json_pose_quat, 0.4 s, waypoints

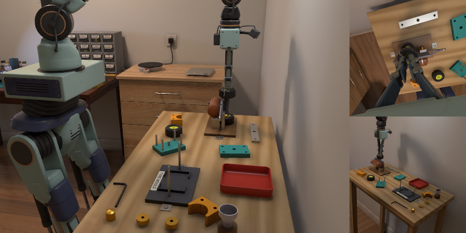R 558 166 158, 1 0 -100, 10 -100 0, 8. Base. Camera 664 -919 430, -25 91 -34, 97 26 -1
{"arm": {"position": [0.558, 0.166, 0.158], "rotation": [0.001, -0.999, -0.050, -0.003], "gripper": 0.008}, "base": [0.000, 0.000, 0.000]}

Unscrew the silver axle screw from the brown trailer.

{"arm": {"position": [0.558, 0.166, 0.157], "rotation": [-0.001, -0.859, -0.512, -0.001], "gripper": 0.007}}
